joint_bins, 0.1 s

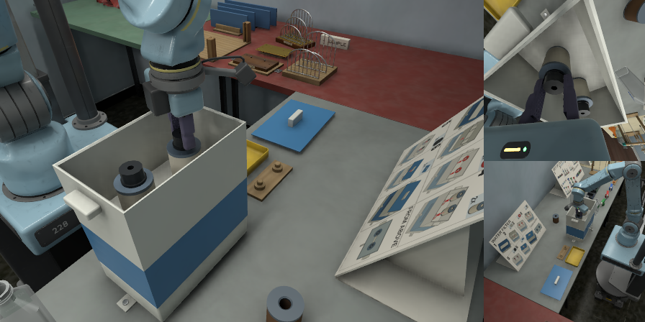R joints 4 11 22 118 -21 60 113, 436 100 234, 0 0 -100, 95 -31 0, 29. Torso joints 456. Camera 756 -163 516, -50 60 -63, 78 63 -2

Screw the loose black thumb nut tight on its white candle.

128 128 128 128 128 128 130 144 128
